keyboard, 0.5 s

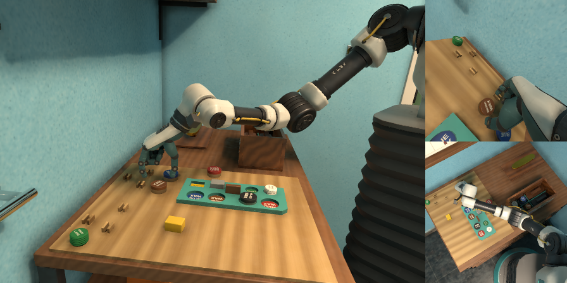R -130 335 704, 0 100 0, -99 1 -12, 38, tips 15 10 124, 15 83 126, 6 44 74, -10 40 66, -21 39 59. Base. Camera 395, 2 32 95, 100 -5 0

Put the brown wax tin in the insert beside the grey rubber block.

> a1 f28 s2
